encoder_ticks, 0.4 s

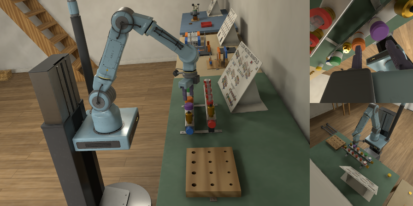R joints 5 20 6 111 -18 58 15, 503 1 994, -1 0 -100, -47 -88 0, 52. Torso joints 488. Base. Camera 536 -1285 1591, -15 89 -44, 99 11 -11
2105,2276,2121,3309,1839,2712,2224,52,488,0,0,2048

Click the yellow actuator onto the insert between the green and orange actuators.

1979,2273,2173,3278,1810,2756,2282,54,488,0,0,2048
